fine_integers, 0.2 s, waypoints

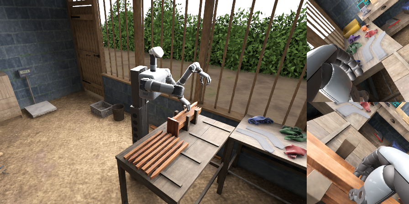R 373 101 958, 0 0 -100, 98 -19 0, 19, tips 16 30 123, 25 65 124, 6 66 124, -14 65 121. L 479 378 1169, 19 -4 -98, -96 18 -19, 32, tips 17 -23 123, 26 -71 125, 6 -71 124, -15 -72 121. Base. Camera 804 -1440 1815, -41 80 -44, 89 46 0
37313,10113,95774,-24155,-20031,-16,1887,1641,3007,12276,2519,6532,12420,560,6555,12353,-1418,6490,12084,47862,37775,116860,-19276,23112,-2303,3204,1664,-2253,12329,2571,-7094,12463,560,-7119,12412,-1482,-7194,12110,0,0,0

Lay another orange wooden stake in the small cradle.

36185,9497,94760,-24329,-19820,-13,443,2078,6148,10940,2330,4547,11629,560,5715,12054,-1332,5907,11884,47829,37752,116890,-19272,23109,-2302,3219,1671,-2223,12334,2529,-7117,12465,560,-7138,12418,-1520,-7225,12115,2,0,4
